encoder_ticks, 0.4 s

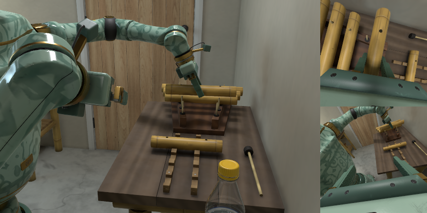R joints 55 49 -14 118 -91 102 -60, 418 -162 1101, -7 90 -44, 100 3 -9, 110. L joints 108 65 -99 93 -122 74 11, 613 400 938, 45 0 -89, 0 -100 0, 37. Torso joints 251. Base. Camera 622 -696 1287, -13 93 -35, 99 14 0
2676,2602,1892,3386,1013,3208,1364,110,3275,2782,918,3108,661,2891,2177,37,251,0,0,2048

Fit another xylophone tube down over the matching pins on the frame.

2676,2602,1892,3387,1013,3208,1364,110,3266,2798,923,3076,683,2876,2132,0,251,0,0,2048
